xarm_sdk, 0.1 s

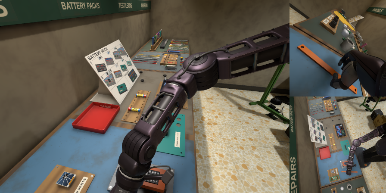R 404 265 823, 0 3 -100, 4 100 3, 14, tips 14 21 90, 14 58 91, 5 37 63, -9 34 56, -18 33 50. Base. Camera 303 339 1266, 40 -74 -54, -88 -47 -1
arm.set_servo_cartesian([404.1, 264.7, 822.8, 178.5, -0.2, 178.0])
arm.set_gripper_position(149)
arm.move_thumb(13.8, 20.7, 90.2)
arm.move_index(14.1, 58.2, 91.1)
arm.move_middle(5.3, 36.6, 62.7)
arm.move_ring(-8.5, 33.8, 55.9)
arm.move_little(-18.4, 33.2, 50.1)
base.move(0.0, 0.0, 0.0)

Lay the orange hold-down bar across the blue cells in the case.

arm.set_servo_cartesian([398.4, 264.5, 821.4, 178.5, -0.2, 178.0])
arm.set_gripper_position(150)
arm.move_thumb(13.8, 20.6, 90.2)
arm.move_index(13.5, 58.3, 91.1)
arm.move_middle(5.4, 36.6, 62.8)
arm.move_ring(-8.5, 33.8, 56.1)
arm.move_little(-18.2, 33.2, 50.1)
